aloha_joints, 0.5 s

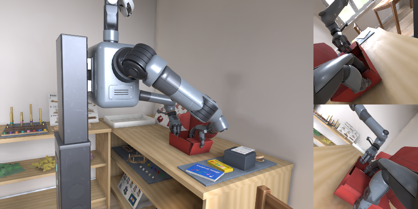R joints 49 27 -55 64 116 -48 -76, 593 44 845, 2 41 -91, 5 91 41, 81, tips 16 -8 121, 27 89 125, 6 89 124, -13 40 67. L joints 39 48 -43 70 99 -72 -81, 574 252 822, 0 0 -100, 5 100 0, 3, tips 16 -35 123, 24 -55 123, 6 -54 124, -13 -40 59. Torso joints 715. Base. Camera -237 -895 1216, 50 86 -13, 87 -50 3
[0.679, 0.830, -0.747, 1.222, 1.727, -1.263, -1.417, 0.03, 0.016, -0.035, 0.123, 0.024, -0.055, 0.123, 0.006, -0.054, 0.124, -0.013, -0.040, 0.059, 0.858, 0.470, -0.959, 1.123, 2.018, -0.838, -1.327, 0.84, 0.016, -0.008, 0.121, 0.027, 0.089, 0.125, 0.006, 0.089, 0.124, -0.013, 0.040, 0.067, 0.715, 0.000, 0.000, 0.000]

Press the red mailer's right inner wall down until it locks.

[0.676, 0.834, -0.747, 1.232, 1.726, -1.260, -1.411, 0.00, 0.022, -0.068, 0.105, 0.023, -0.042, 0.117, 0.006, -0.034, 0.112, -0.013, -0.042, 0.057, 0.858, 0.470, -0.959, 1.123, 2.018, -0.838, -1.327, 0.73, 0.017, 0.002, 0.123, 0.028, 0.089, 0.125, 0.006, 0.090, 0.125, -0.013, 0.040, 0.067, 0.715, 0.000, 0.000, 0.000]
